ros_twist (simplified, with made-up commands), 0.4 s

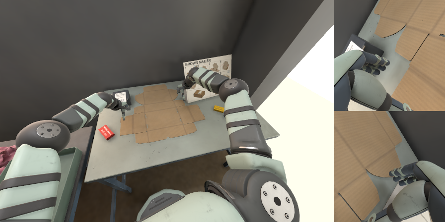R 662 -372 870, -11 0 -99, 99 -4 -11, 81, tips 13 -10 103, 18 89 104, 3 90 105, -11 90 102. L 665 29 852, -10 2 -100, -92 37 10, 81, tips 13 11 103, 18 -89 104, 4 -89 106, -11 -90 102. Base. Head -23 48. Camera 128 -32 1408, 61 -26 -75, -39 -92 0

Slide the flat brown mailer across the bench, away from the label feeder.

right_twist: {linear: {x: 0.000, y: 0.001, z: 0.001}, angular: {x: 0.00, y: 0.00, z: 0.00}}
right_gripper: {position: 0.081}
right_thumb: {thumb_x: 0.000, thumb_y: 0.000, thumb_z: 0.000}
right_index: {index_x: 0.000, index_y: 0.000, index_z: 0.000}
right_middle: {middle_x: 0.000, middle_y: 0.000, middle_z: 0.000}
right_ring: {ring_x: 0.000, ring_y: 0.000, ring_z: 0.000}
left_twist: {linear: {x: 0.008, y: -0.018, z: -0.003}, angular: {x: 0.04, y: -0.01, z: 0.10}}
left_gripper: {position: 0.081}
left_thumb: {thumb_x: 0.000, thumb_y: 0.000, thumb_z: 0.000}
left_index: {index_x: 0.000, index_y: 0.000, index_z: 0.000}
left_middle: {middle_x: 0.000, middle_y: 0.000, middle_z: 0.000}
left_ring: {ring_x: 0.000, ring_y: 0.000, ring_z: 0.000}
cmd_vel: {linear: {x: 0.000, y: 0.000}, angular: {z: 0.000}}
head: {pan: 0.00, tilt: 0.00}
